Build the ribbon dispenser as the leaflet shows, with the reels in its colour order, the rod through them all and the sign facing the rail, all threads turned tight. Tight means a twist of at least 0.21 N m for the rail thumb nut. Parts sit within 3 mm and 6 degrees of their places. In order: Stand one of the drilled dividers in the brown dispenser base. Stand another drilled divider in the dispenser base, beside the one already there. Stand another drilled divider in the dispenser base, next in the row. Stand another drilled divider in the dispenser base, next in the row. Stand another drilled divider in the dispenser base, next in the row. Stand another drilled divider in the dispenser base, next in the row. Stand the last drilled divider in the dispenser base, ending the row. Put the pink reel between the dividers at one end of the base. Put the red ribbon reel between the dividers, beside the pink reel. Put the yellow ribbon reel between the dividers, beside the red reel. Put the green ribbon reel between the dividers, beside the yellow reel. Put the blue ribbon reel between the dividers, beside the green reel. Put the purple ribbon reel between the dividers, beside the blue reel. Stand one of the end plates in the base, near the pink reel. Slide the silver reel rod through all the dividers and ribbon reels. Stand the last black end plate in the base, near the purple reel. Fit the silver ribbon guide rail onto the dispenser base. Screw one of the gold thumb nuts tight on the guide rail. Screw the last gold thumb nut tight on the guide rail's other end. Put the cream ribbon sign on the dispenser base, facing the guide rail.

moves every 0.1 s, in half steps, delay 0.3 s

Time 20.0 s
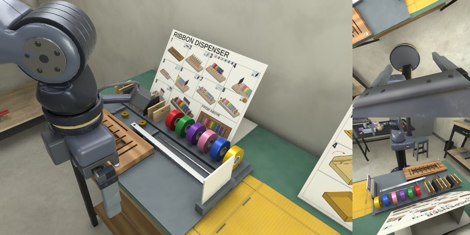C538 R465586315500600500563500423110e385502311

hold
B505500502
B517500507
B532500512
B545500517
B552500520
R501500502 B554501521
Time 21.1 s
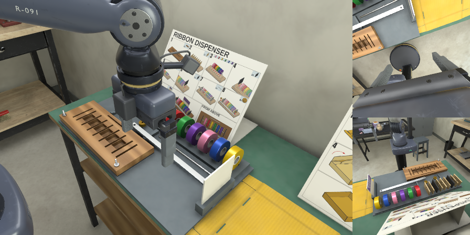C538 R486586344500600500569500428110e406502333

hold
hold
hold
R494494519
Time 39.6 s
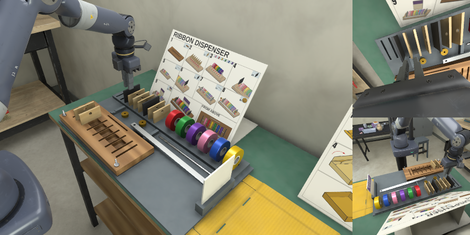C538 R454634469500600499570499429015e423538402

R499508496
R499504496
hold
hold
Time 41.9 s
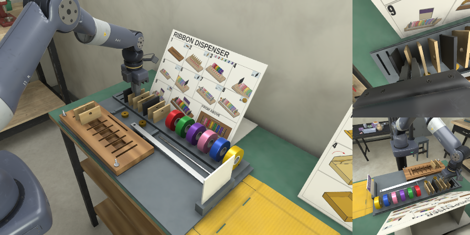C538 R456647471500600500570500429005e425545406

R473430461
R456444439
R447464426
R442482419
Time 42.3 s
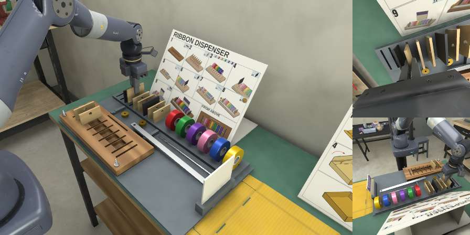C538 R454637468500600500570500429005e422535400

R441492415
R441500415
R442506417
R443516421
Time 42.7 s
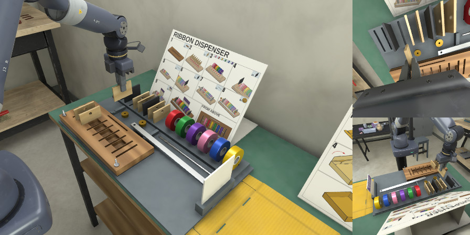C538 R443630452500600500570500429005e414521389

R448522429
R464526449
R481526471
R493522486
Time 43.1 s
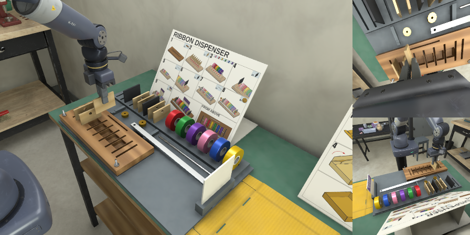C538 R431633435500600500570500429005e408513380

R498514494
R499508498
R500504500
hold
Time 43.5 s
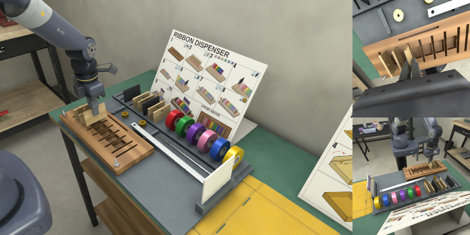C538 R427638429500600499570500429005e408514381

hold
hold
R500506496
R500514496500498500500
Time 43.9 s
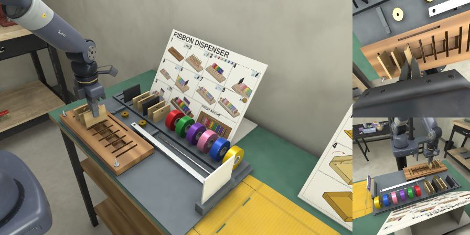C538 R427639430500600499570500429005e408514382

R499514496
R499512498
R499514498
R501516497
R501512497
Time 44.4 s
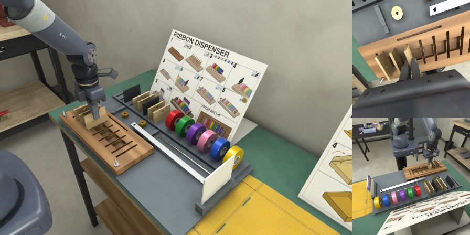C538 R427642429500600499571500429005e409515383

R501508497
R499504498
hold
hold
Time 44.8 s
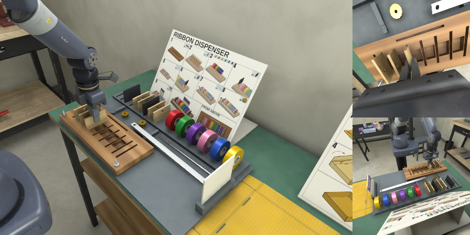C538 R427645429500600499571500429005e410517385

R501502497500500500510
hold
hold
hold
R500484500
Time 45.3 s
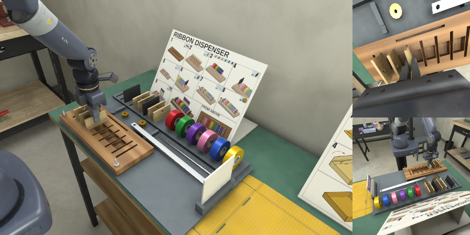C538 R427645429500600499571499429006e410517385

R500458500
R512446510
R533450532
R554462555
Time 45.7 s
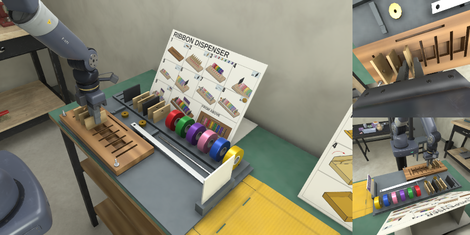C538 R427643429500600499571499429015e409515383

R570474568
R579484575
R578492578502502499500
R578500578
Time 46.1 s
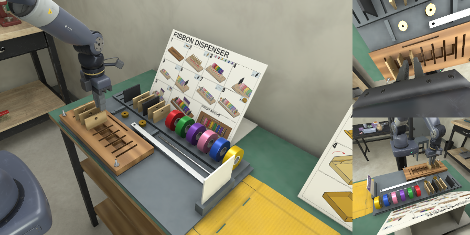C538 R435633438500600499571499429015e412517384

R578508578
R570516568
R550524550
R529524528
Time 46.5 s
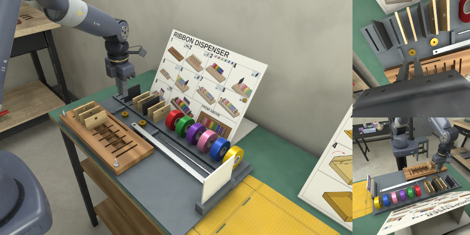C538 R452632456500600500570500429015e422529395

R512520508
R502514499
R499508498
hold
